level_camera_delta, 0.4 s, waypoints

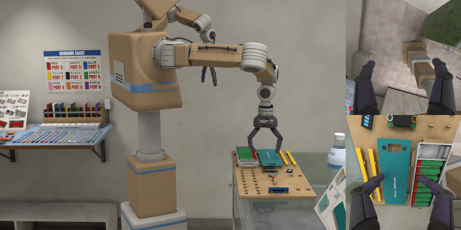R 353 518 1652, -2 100 1, -100 -2 8, 75, tips 0 -51 146, 0 41 143. L 175 313 2188, 0 100 0, 35 0 -94, 126, tips 0 75 146, 0 -74 147. Base. Camera 580, -1 22 98, 100 3 0

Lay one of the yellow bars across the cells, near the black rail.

R537503513500500500470t500514491i500482488 L500500500500500500500 B500500500
